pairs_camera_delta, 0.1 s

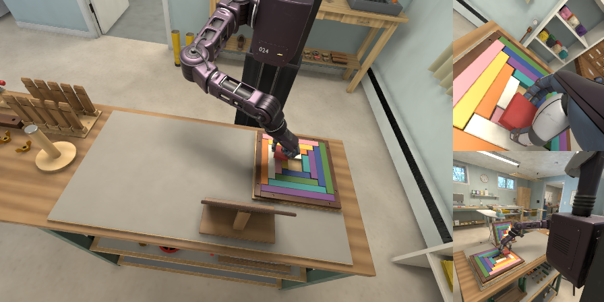R 191 2 746, -8 58 81, 96 26 -9, 43, tips 12 11 105, 20 66 105, 5 66 105, -9 36 47, -18 35 43. Base. Camera 665, 9 -58 -81

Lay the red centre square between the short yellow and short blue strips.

position x=+41 y=+22 z=-1 rotation rx=+0.4 ry=-4.0 rz=-5.7 grip=-15 thumb thumb_x=+2 thumb_y=+19 thumb_z=-3 index index_x=-1 index_y=-9 index_z=-2 middle middle_x=+0 middle_y=-11 middle_z=-3 ring ring_x=+0 ring_y=+0 ring_z=+0 little little_x=+0 little_y=+0 little_z=+0 | base forward=+0 left=+0 turn_left=+0.0
